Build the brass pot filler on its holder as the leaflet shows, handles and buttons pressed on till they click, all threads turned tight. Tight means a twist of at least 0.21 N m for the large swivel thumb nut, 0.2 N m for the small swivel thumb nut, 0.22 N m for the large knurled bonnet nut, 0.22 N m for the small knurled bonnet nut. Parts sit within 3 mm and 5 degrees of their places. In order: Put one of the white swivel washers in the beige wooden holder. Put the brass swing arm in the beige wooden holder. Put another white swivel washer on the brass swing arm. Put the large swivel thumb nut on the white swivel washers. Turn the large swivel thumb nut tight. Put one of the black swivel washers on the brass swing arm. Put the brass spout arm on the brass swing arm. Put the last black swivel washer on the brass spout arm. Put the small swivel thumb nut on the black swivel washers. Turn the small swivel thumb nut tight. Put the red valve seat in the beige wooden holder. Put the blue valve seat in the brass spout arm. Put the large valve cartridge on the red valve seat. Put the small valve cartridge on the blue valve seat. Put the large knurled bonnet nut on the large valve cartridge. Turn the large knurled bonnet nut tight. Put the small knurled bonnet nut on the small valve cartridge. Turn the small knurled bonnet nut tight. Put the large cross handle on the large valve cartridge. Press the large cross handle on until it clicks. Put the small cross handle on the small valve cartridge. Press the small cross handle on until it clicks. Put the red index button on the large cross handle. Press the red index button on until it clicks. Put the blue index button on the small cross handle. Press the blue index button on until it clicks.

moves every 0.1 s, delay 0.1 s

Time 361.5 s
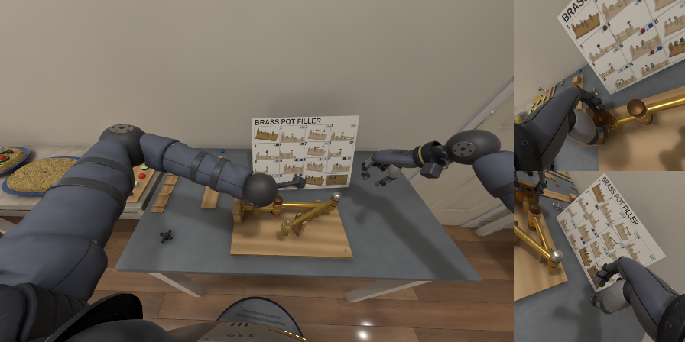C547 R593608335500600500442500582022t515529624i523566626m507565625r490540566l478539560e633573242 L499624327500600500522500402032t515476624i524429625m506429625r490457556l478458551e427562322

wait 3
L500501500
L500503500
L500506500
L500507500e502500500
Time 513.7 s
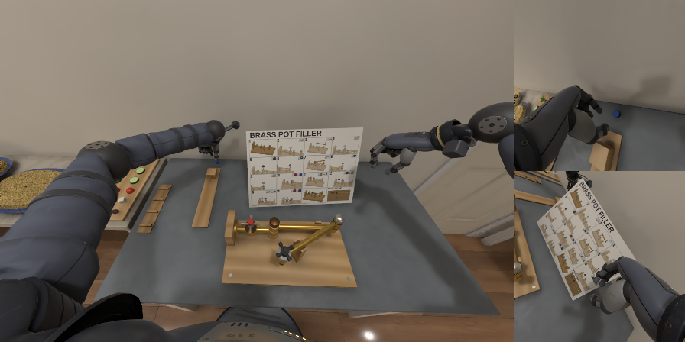C547 R593594335500600500442500581022t515529624i523566626m507565625r490540566l478539560e632570245 L449638396500600500565500424015t515474624i515433625m506456574r490460566l479461560e415571317

L500502500500500500500e501502500
L500501500
hold
hold
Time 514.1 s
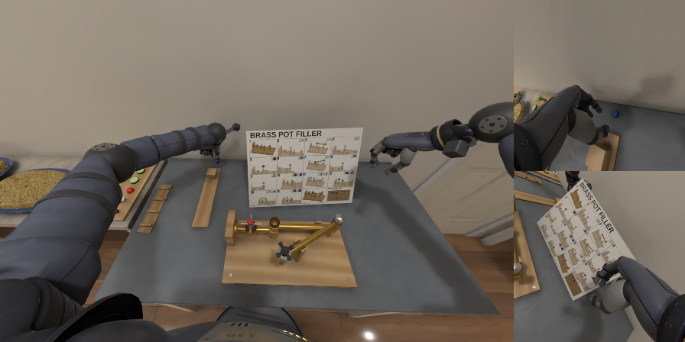C547 R593594335500600500442500581022t515529624i523566626m507565625r490540566l478539560e632570245 L449640397500600500565500424016t515475624i515432625m506456574r490460566l479461560e415571317

hold
hold
L500504505
L501510510
L502515511
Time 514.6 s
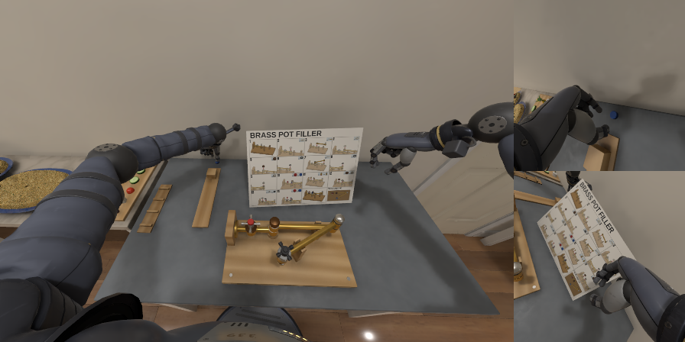C547 R593594335500600500442500581022t515529624i523566626m507565625r490540566l478539560e633570245 L450642399500600500565500424016t515475624i515432625m506456574r490460566l479461560e418573317

L501516509
L500515505
L499513502
L499511501
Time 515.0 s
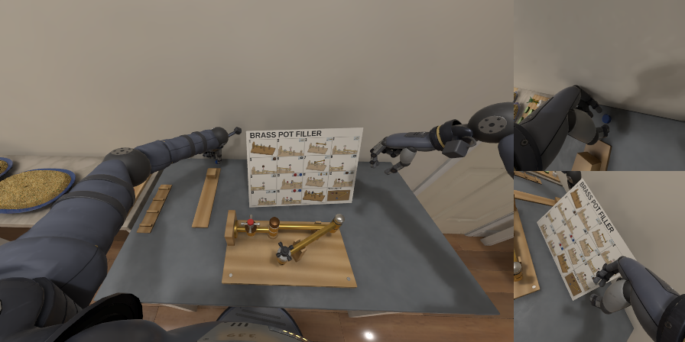C547 R593594335500600500442500581022t515529624i523566626m507565625r490540566l478539560e632570245 L450648402500600500565500424015t515475624i515432625m506456574r490460566l479461560e423576318

L500509501i500499501
hold
L501502501500500500500
hold
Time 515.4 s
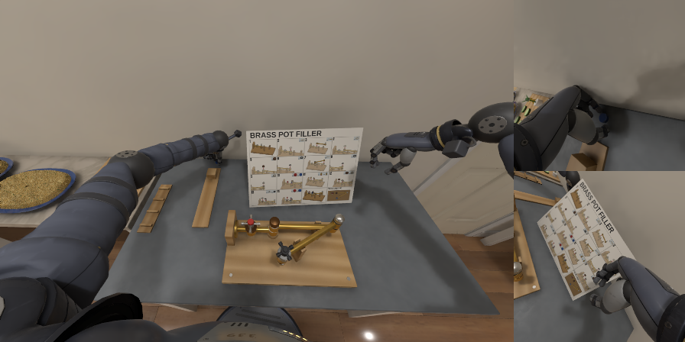C547 R593594335500600500442500581022t515529624i523566626m507565625r490540566l478539560e632570246 L450651402500600500565500424016t515475624i515432626m506457574r490460566l479461560e424578318

Lt500497500i500505500
Lt500496501i500506500
L500501500i501507500
Lt500496500i501508499
Lt500494500i501507500
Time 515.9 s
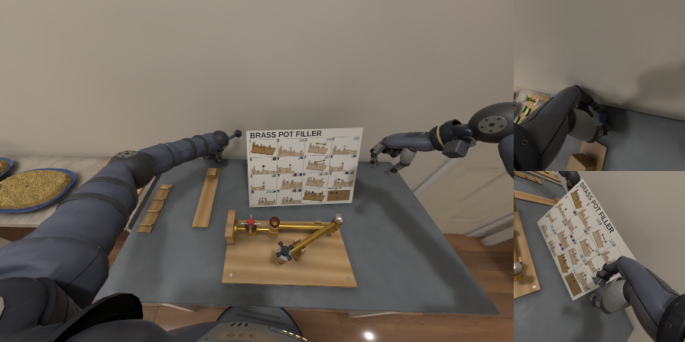C547 R593594335500600500442500581022t515529624i523566626m507565625r490540566l478539560e632570245 L450650402500600501565501424010t515472625i515437626m506457574r490460566l479461560e423578318

Lt500496500
Lt501493498i501506498l500500499
Lt501488496i502511495m500500497r500500497l501499498
Lt502484495i503515494l501500497
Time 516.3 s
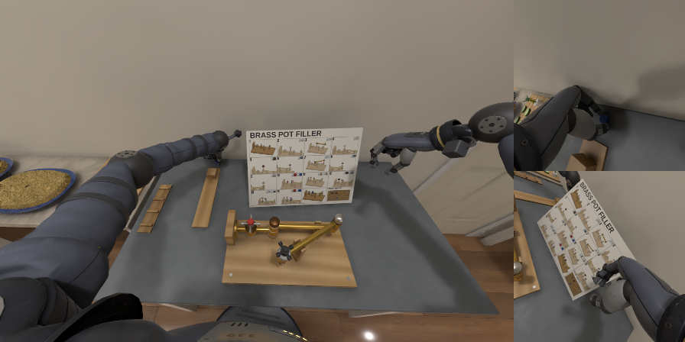C547 R593594335500600500442500581022t515529624i523566626m507565625r490540566l478539560e632570246 L450650402500600500565500424007t515470625i516440626m506456574r490460566l478461559e423578318

Lm500500497r500500497l501499497
Li502515495m500500497r500500497
Lm500500497r500500497l501500498
Lm500500497r500500497l500500498
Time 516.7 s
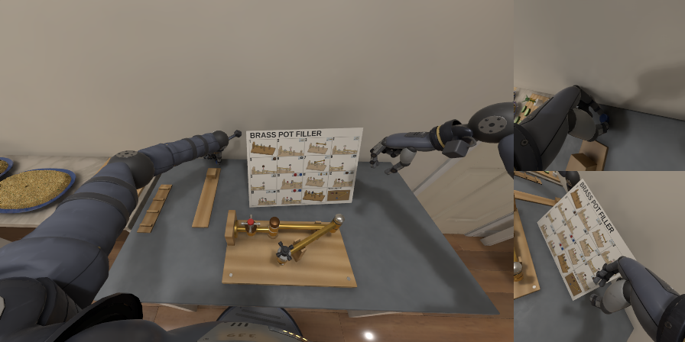C547 R593594335500600500442500581022t515529624i523566626m507565625r490540566l478539560e632570245 L450651402500600500565500424006t515469625i516440625m506456570r490460562l479460556e423578318

L500500500
L500495500m500500497r500499497l500500498
L500489499
L500482496m500500497r500499498l500499498
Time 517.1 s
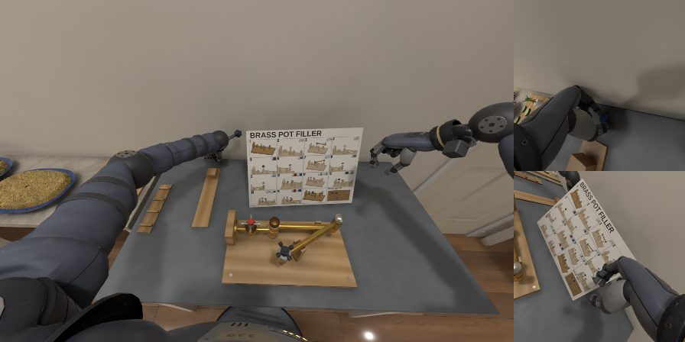C547 R593594335500600500442500581022t515529624i523566626m507565625r490540566l478539560e632570245 L450649402500600500565500424006t515469625i516440625m507456567r490460559l479460554e422577318

L499477492
L499474486m500499497r500499498e480484497
L499474480e478484496
L499478477r499499499l500499499e478488494
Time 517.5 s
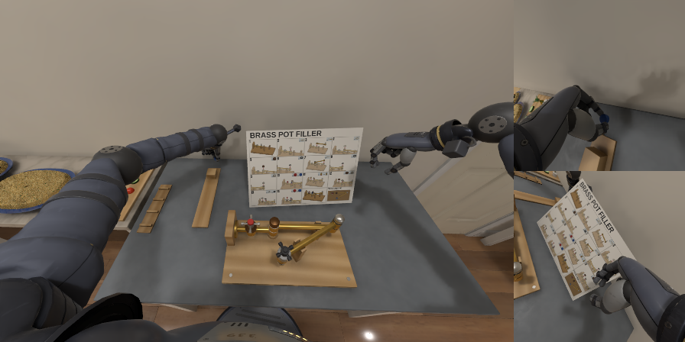C547 R593594335500600500442500581022t515529624i523566626m507565625r490540566l478539560e632570245 L450639397500600500565500424006t515469625i516440625m507456564r490459557l478459552e414571316

L499483477e480491493
L499489481
L500493487
L501497493
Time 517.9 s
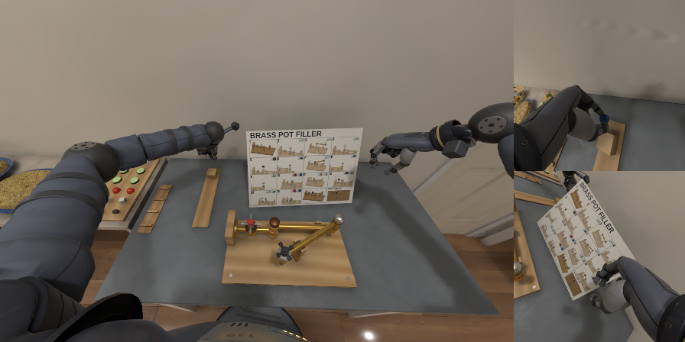C547 R593594335500600500442500581022t515529624i523566626m507565625r490540566l478539560e632570245 L449633388500600500565500424007t515469625i516440625m507455563r490458556l478458551e407568314

L500499497
hold
hold
hold
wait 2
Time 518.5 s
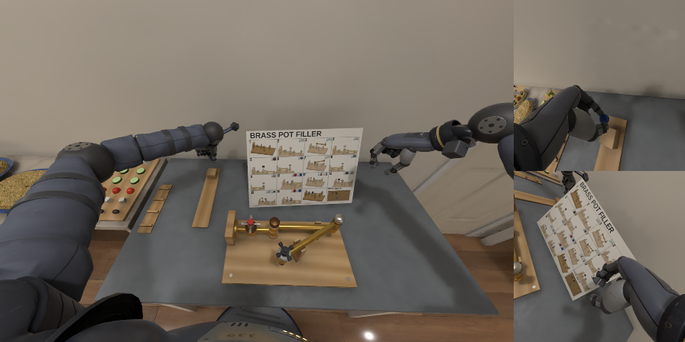C547 R593594335500600500442500581022t515529624i523566626m507565625r490540566l478539560e632570245 L449632387500600500565500424007t515469625i516440625m507455563r490458556l478458551e407568314

L500487499
L501473498500502500500
L503460494500506500500
L505454489500511500500e486478495
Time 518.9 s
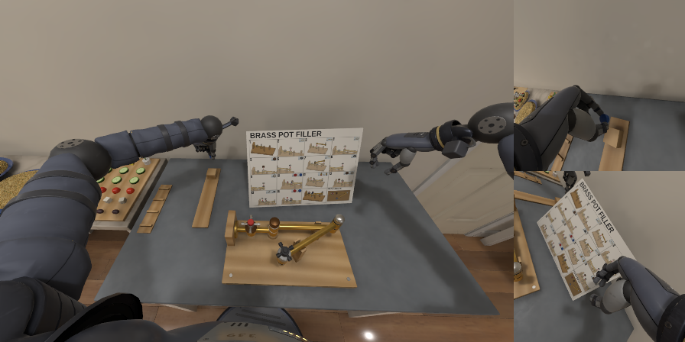C547 R593594335500600500442500581022t515529624i523566626m507565625r490540566l478539560e632570245 L450622385500600500562500421007t515469625i516440625m507455563r490458556l478458551e404564313

L508456484500515500500e483479492
L510464481500518500500e481484489
L511472481500519500500e484487490
L512478481499519500500
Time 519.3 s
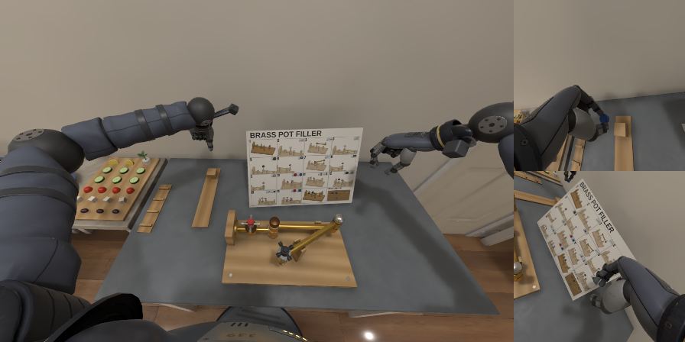C547 R593594335500600500442500581022t515529624i523566626m507565625r490540566l478539560e632570245 L454605378500600501540501408007t515469625i516440625m507455563r490458556l478458551e397556309

L512482480499518500500
L513485480500518499500
L513487480500519500500
L514490479500519500500
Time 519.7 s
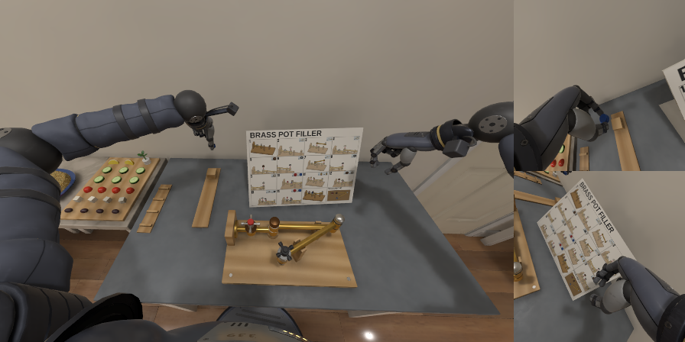C547 R593593335500600500442500581022t515529624i523566626m507565625r490540566l478539560e632570245 L460598369500600500512500401007t515469625i516440625m507455563r490458556l478458551e391554305

L515492479499519500500
L515493479499519500500
L515494479500519499500
L515494479500518499500
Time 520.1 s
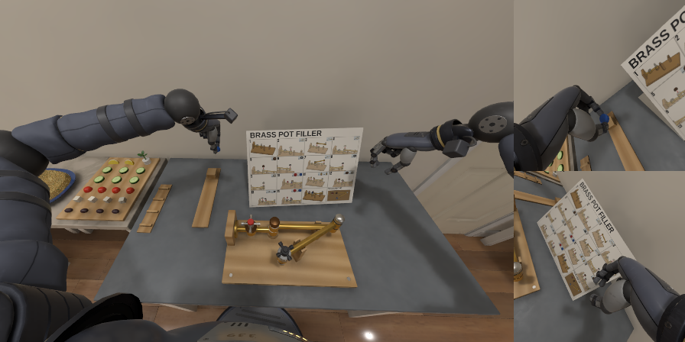C547 R593594335500600500442500581022t515529624i523566626m507565625r490540566l478539560e632570245 L466595360500600500483500401007t515469625i516440625m507455563r490458556l478458551e388553302

L516496478500518500500e496497496
L517497478500519500500e498495497
L516498478499519500500
L516498478499519500500
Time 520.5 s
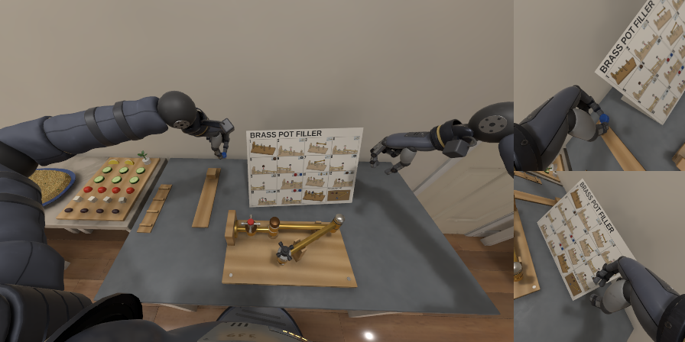C547 R593593335500600500442500581022t515529624i523566626m507565625r490540566l478539560e632570245 L473593350499600500456500410007t515469625i516440625m507455563r490458556l478458551e386551300

L517498478500519499500
L517500477500518499500
L517501477500518500500
L518501477499519500500
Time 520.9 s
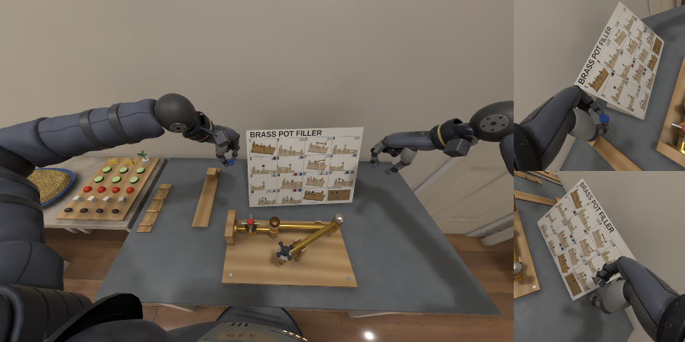C547 R593593335500600500442500581022t515529624i523566626m507565625r490540566l478539560e633570246 L481593340500600501433500426007t515469625i516440625m507455563r490458556l478458551e387552301

L518501476499519500500
L517502476500519500500
L517502475500519500500
L518502475500519499500
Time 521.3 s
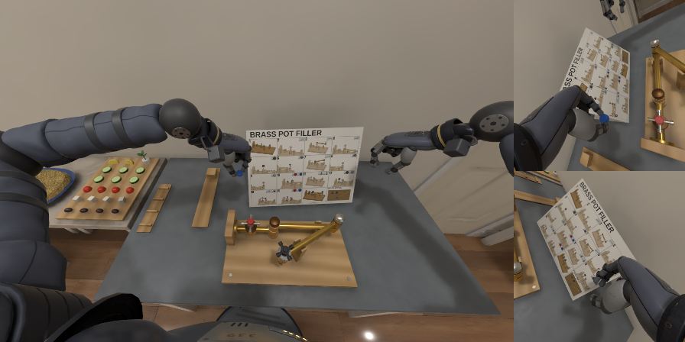C547 R593593335500600500442500581022t515529624i523566626m507565625r490540566l478539560e632570245 L488594329499600500414500448007t515469625i516440625m507455563r490458556l478458551e389553303

L518504475499518499500e509500507
L518505475499518500500
L518504475500519500500
L518504474500519500500
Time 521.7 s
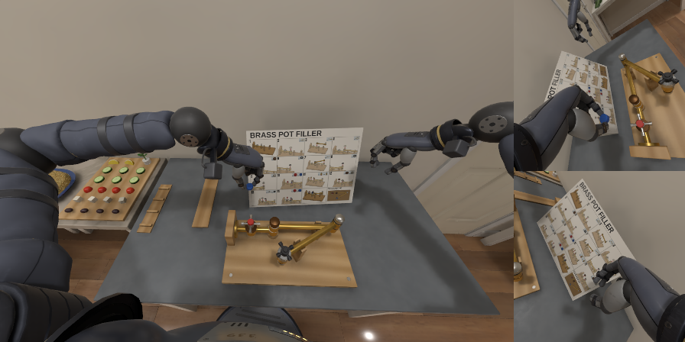C547 R593594335500600500442500581022t515529624i523566626m507565625r490540566l478539560e632570245 L496596318500600500403500475007t515469625i516440625m507455563r490458556l478458551e393554306

L517505473500519500500
L517506473500519500500
L518506473500518500500
L518506472499518500500
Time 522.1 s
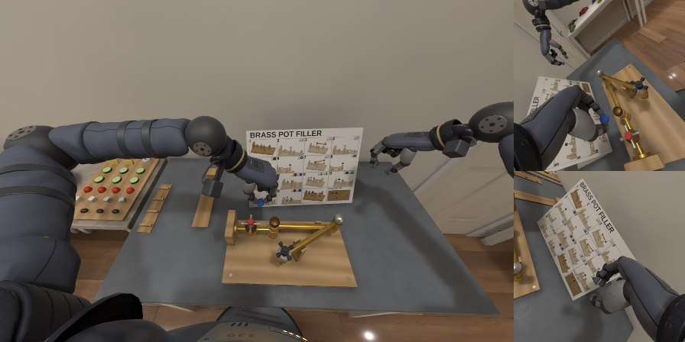C547 R593593335500600500442500581022t515529624i523566626m507565625r490540566l478539560e632570245 L504598306499600501400499503007t515469625i516440625m507455563r490458556l478458551e401556312

L517507472499519500500
L516507472500519499500e522504511
L516508471500518499500
L516508471500518500500
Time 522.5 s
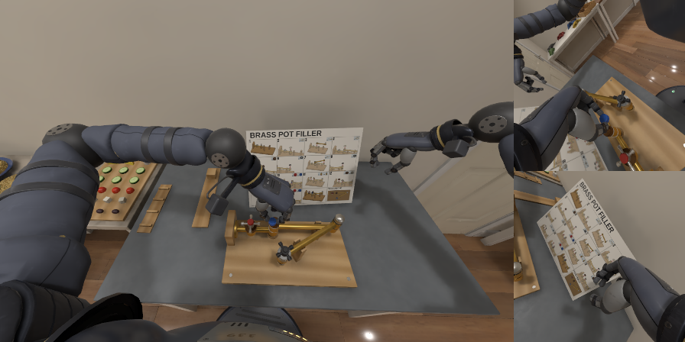C547 R593594335500600500442500581022t515529624i523566626m507565625r490540566l478539560e632570245 L511602294500600500405500531007t515469625i516440625m507455563r490458556l478458551e411558317

L514509474499516500500
L512508478499514500500
L508507483500510500500
L504506488500507500500
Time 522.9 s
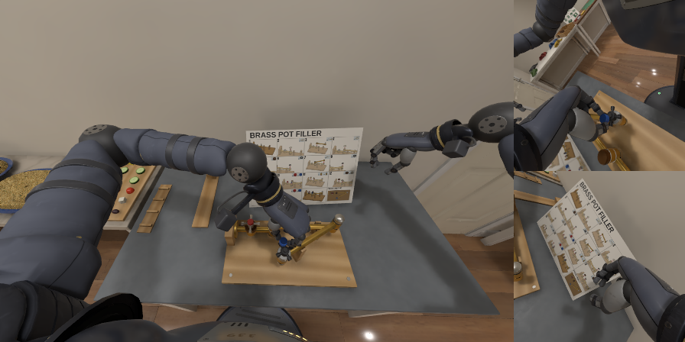C547 R593594335500600500442500581022t515529624i523566626m507565625r490540566l478539560e632570245 L516605284500600500414500550007t515469625i516440625m507455563r490458556l478458551e421562320

L501504494
hold
L500500500
hold
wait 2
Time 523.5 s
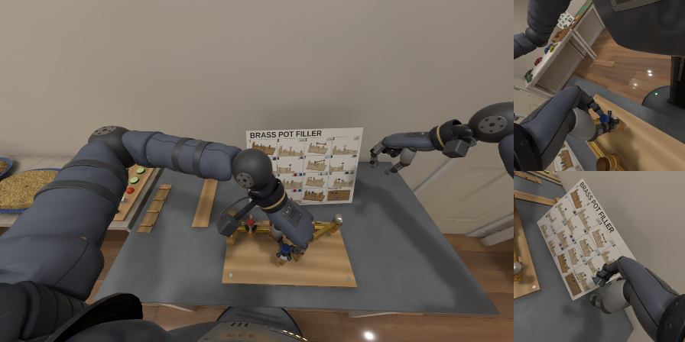C547 R593594335500600500442500581022t515529624i523566626m507565625r490540566l478539560e632570245 L517606282500600500415500553007t515469625i516440625m507455563r490458556l478458551e422563320

hold
L500503500
L501505501
L501505501
L500504500
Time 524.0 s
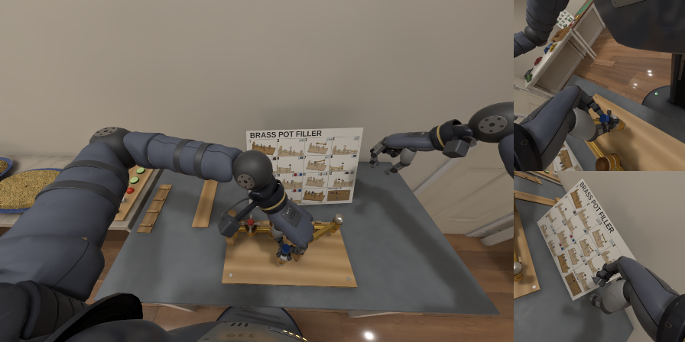C547 R593594335500600500442500581022t515529624i523566626m507565625r490540566l478539560e632570245 L517608283500600500415500553007t515469625i516440625m507455563r490458556l478458551e422564320

L500504499
L500503500t501488497i502511497r500499500
L500502500t500496499i500504499
Lt500501500i500499500r500501500
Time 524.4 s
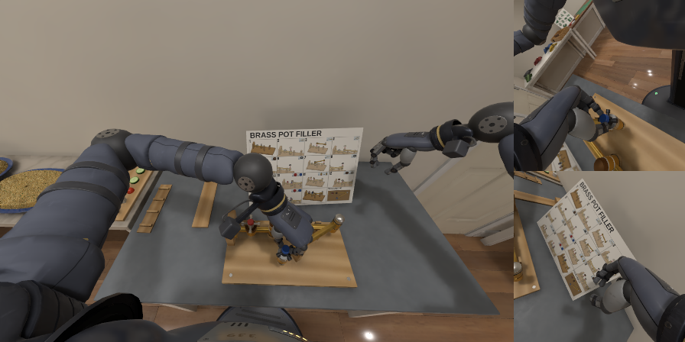C547 R593594335500600500442500581022t515529624i523566626m507565625r490540566l478539560e632570245 L517609283500600500415500553007t515470625i516440626m507455563r490457556l478458551e422564320

Lt500502500i500498500r500501500
Lt500503500i500497500
Lt500504500i499496500
Li499495500m500501505r500500503l500500503
Lt500501500m500501504r500501504l500501503
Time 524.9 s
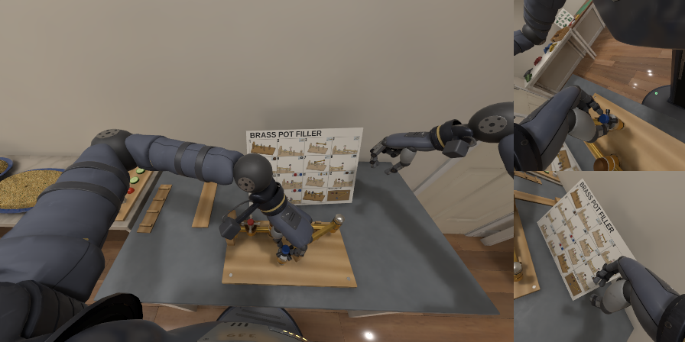C547 R593594335500600500442500581022t515529624i523566626m507565625r490540566l478539560e632570245 L517609282500600500415500553013t515474625i515436626m507455563r490458556l478458551e422564320

Lm500501508r500501508l501502506
Lm500500505
Ll500500503
Lm499500502r500500502l500500502
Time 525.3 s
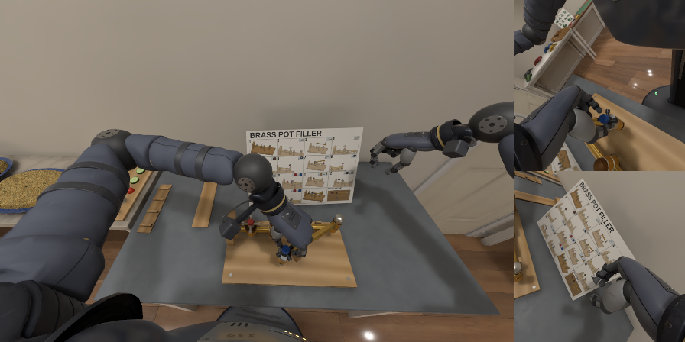C547 R593594335500600500442500581022t515529624i523566626m507565625r490540566l478539560e632570245 L517609282500600500415500553015t515474625i515433626m507457571r490460564l479461557e422564320

Lm499500502
Lm500500502r500500501
Lm500500502r500500501l501500501
L499499500m500500502
L498496499
L498493499
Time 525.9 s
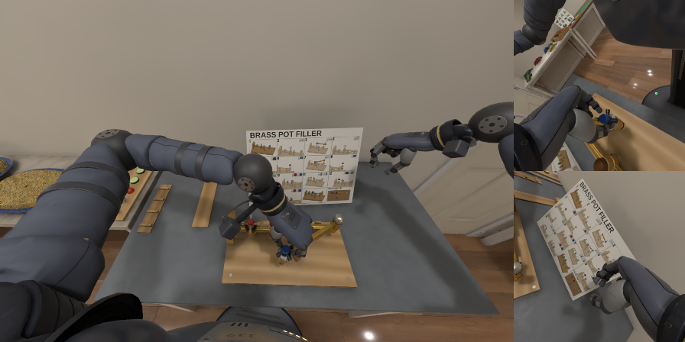C547 R593594335500600500442500581022t515529624i523566626m507565625r490540566l478539560e632570245 L517609282500600500415500553015t515474625i515432626m506457574r490460566l479460559e422564320

L499495499
hold
hold
Lt500494500i501507500
hold
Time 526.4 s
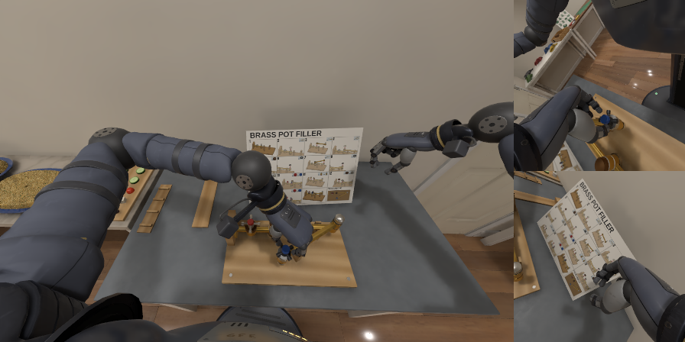C547 R593594335500600500442500581022t515529624i523566626m507565625r490540566l478539560e632570245 L517607282500600500415500553014t515474625i515433626m506457574r490460566l479460559e422563320

Lt500494500i501508500
Lt500494500i501507500
Lt500495500i501507500
Lt500495500i500504500
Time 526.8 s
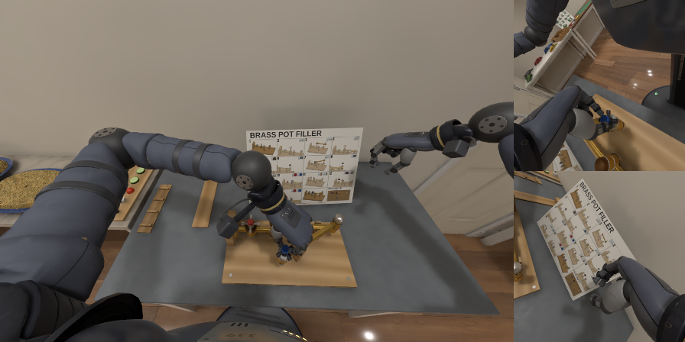C547 R593594335500600500442500581022t515529624i523566626m507565625r490540566l478539560e632570245 L517607282500600500415500553003t515467625i516441626m506457574r490460566l479460559e422563320

Lt501495498i501507497
Lt501492497i501509496m500500498r500500498l500500499
L499502500t501490497i502512496m500500497r500500497l500500498
L499506500i501508498
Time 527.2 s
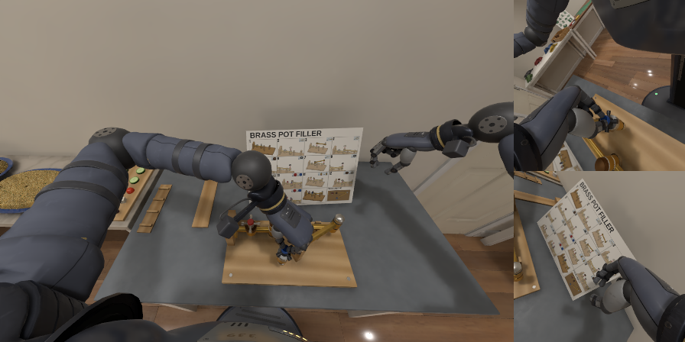C547 R593594335500600500442500581022t515529624i523566626m507565625r490540566l478539560e632570245 L517607282500600500415500553000t516462623i517447625m506457573r490460565l479460559e422563320

L499509500t500494499m500500498r500500498l500500498
L499512501m500500498
L499515501r500499499
L498518501
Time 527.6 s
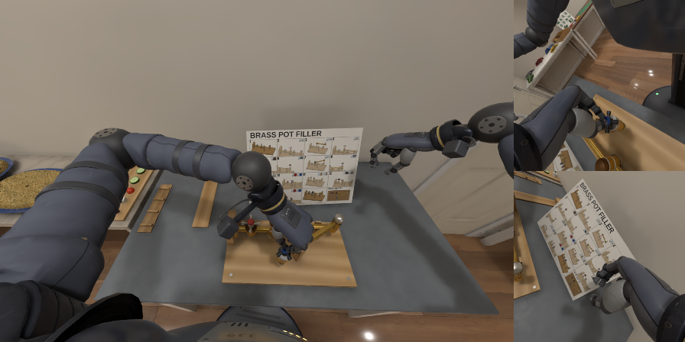C547 R593594335500600500442500581022t515529624i523566626m507565625r490540566l478539560e633570246 L517608282501600500415501553000t515463624i517448625m506457570r490460563l478460557e422564321

L498518501
hold
hold
L498513502e500504499
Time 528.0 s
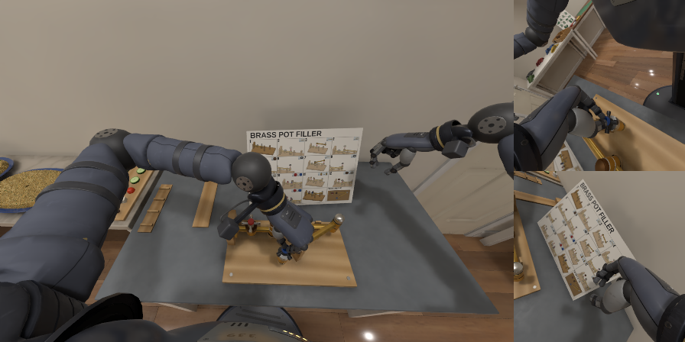C547 R593594335500600500442500581022t515529624i523566626m507565625r490540566l478539560e633570246 L517608282501600501415501553000t514463624i517448625m506457570r490459562l478460557e422564321

L498508502e498499500
L498504502e498499500
L498501501
L498500501500500500500t501498499i500501499m500500501
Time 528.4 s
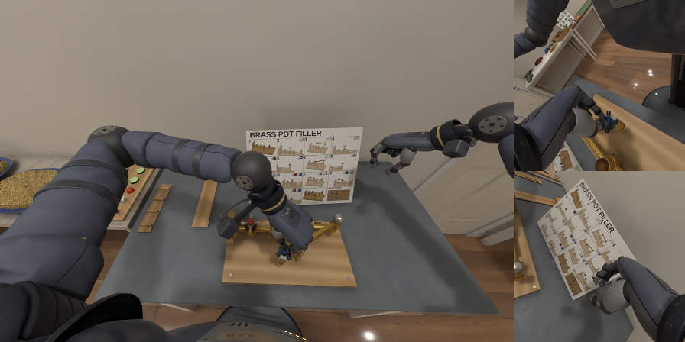C547 R593593335500600500442500581022t515529624i523566626m507565625r490540566l478539560e632570246 L517607282500600500415500553000t515462624i516447625m506457570r490459562l478460557e422562321

Lt500506500i499492500m500500503r500500502l500500502
Lt500512500i498486500m500501503
Lt500512501i499486500m500500502r500500502
Li499491500m500500502r500500502l500500501
